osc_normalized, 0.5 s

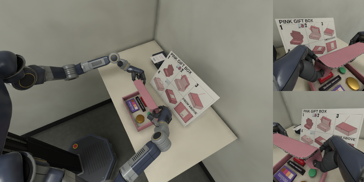R 625 -100 1025, -5 69 -72, 97 20 13, 9, tips 15 30 124, 15 63 125, 6 44 65, -10 42 58, -21 41 53. L 626 97 1025, -5 -69 -72, -97 21 -13, 10, tips 15 -27 124, 15 -61 126, 7 -44 65, -10 -42 58, -21 -41 53. Base. Camera 380 -356 1779, 22 48 -85, 90 -44 -1

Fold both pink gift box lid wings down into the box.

[-0.252, 0.007, -0.120, 0.004, -0.507, 0.011, 0.87, -0.003, -0.013, 0.003, -0.001, 0.007, -0.002, 0.000, -0.001, 0.011, 0.001, -0.001, 0.013, 0.001, -0.005, 0.018, -0.247, 0.002, -0.124, 0.010, -0.509, 0.002, 0.79, 0.004, 0.015, 0.003, -0.002, -0.017, -0.001, 0.000, 0.001, 0.017, 0.001, 0.001, 0.018, -0.003, 0.006, 0.010, 0.000, 0.000, 0.000]
